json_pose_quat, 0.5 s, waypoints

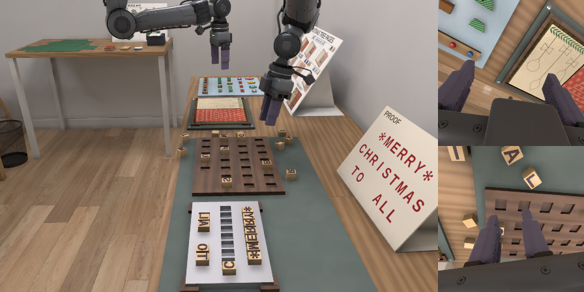R 353 -236 91, -24 1 -97, -7 -100 1, 30. L 395 241 148, 0 0 -100, 0 -100 0, 94. Base. Camera -122 -1081 465, 32 84 -43, 93 -36 -1
{"right": {"position": [0.353, -0.236, 0.091], "rotation": [0.001, -0.992, 0.033, 0.119], "gripper": 0.030}, "left": {"position": [0.395, 0.241, 0.148], "rotation": [0.001, 1.000, 0.000, 0.000], "gripper": 0.094}, "base": [0.000, 0.000, 0.000]}

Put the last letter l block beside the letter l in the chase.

{"right": {"position": [0.371, -0.272, 0.073], "rotation": [0.009, -0.889, 0.458, 0.018]}, "left": {"position": [0.395, 0.242, 0.148], "rotation": [0.000, 1.000, 0.000, 0.000]}}
